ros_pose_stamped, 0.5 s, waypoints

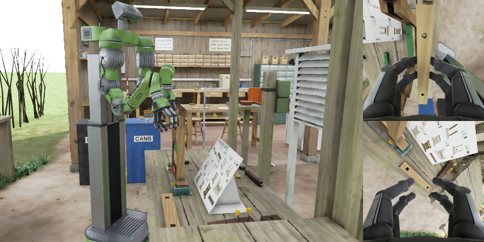R 511 -352 1078, 39 -10 -91, 90 -15 40, 36, tips 19 -26 146, 18 27 147, -18 27 147, -18 -27 147. L 400 -125 1094, 0 0 -100, -86 -51 0, 17, tips 18 17 146, 18 -17 146, -18 -17 146, -18 17 146. Base. Camera 1106 -1625 1364, -37 91 -18, 92 38 1
right_pose: {position: {x: 0.5108, y: -0.3524, z: 1.0783}, orientation: {x: 0.747, y: 0.631, z: 0.119, w: 0.170}}
right_gripper: {position: 0.0364}
right_thumb: {thumb_x: 0.0189, thumb_y: -0.0257, thumb_z: 0.1462}
right_index: {index_x: 0.0184, index_y: 0.0267, index_z: 0.1468}
right_middle: {middle_x: -0.0184, middle_y: 0.0270, middle_z: 0.1470}
right_ring: {ring_x: -0.0184, ring_y: -0.0265, ring_z: 0.1466}
left_pose: {position: {x: 0.3998, y: -0.1252, z: 1.0944}, orientation: {x: 0.868, y: -0.497, z: -0.001, w: 0.002}}
left_gripper: {position: 0.0172}
left_thumb: {thumb_x: 0.0182, thumb_y: 0.0166, thumb_z: 0.1458}
left_index: {index_x: 0.0184, index_y: -0.0166, index_z: 0.1455}
left_middle: {middle_x: -0.0184, middle_y: -0.0166, middle_z: 0.1456}
left_ring: {ring_x: -0.0184, ring_y: 0.0168, ring_z: 0.1457}
base: {forward: 0.0000, left: 0.0000, turn_left: 0.000}

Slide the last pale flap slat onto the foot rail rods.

right_pose: {position: {x: 0.5108, y: -0.3524, z: 1.0782}, orientation: {x: 0.747, y: 0.631, z: 0.119, w: 0.170}}
right_gripper: {position: 0.0359}
right_thumb: {thumb_x: 0.0190, thumb_y: -0.0252, thumb_z: 0.1462}
right_index: {index_x: 0.0184, index_y: 0.0263, index_z: 0.1468}
right_middle: {middle_x: -0.0184, middle_y: 0.0263, middle_z: 0.1470}
right_ring: {ring_x: -0.0184, ring_y: -0.0266, ring_z: 0.1466}
left_pose: {position: {x: 0.4563, y: -0.0912, z: 1.0905}, orientation: {x: 0.868, y: -0.497, z: 0.010, w: -0.003}}
left_gripper: {position: 0.0026}
left_thumb: {thumb_x: 0.0182, thumb_y: -0.0104, thumb_z: 0.1317}
left_index: {index_x: 0.0184, index_y: 0.0222, index_z: 0.1216}
left_middle: {middle_x: -0.0184, middle_y: 0.0200, middle_z: 0.1244}
left_ring: {ring_x: -0.0184, ring_y: -0.0164, ring_z: 0.1286}
base: {forward: 0.0000, left: -0.0001, turn_left: 0.000}
